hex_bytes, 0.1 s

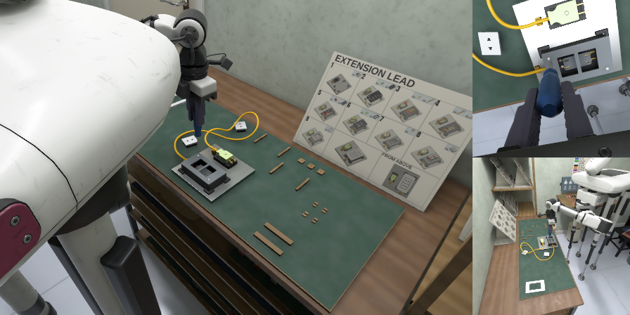R -91 452 678, -1 100 2, 68 2 -73, 22. Base. Camera 636, 2 65 76, 100 -2 0

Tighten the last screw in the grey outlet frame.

7E18337FB80B80E55BE2C800800800
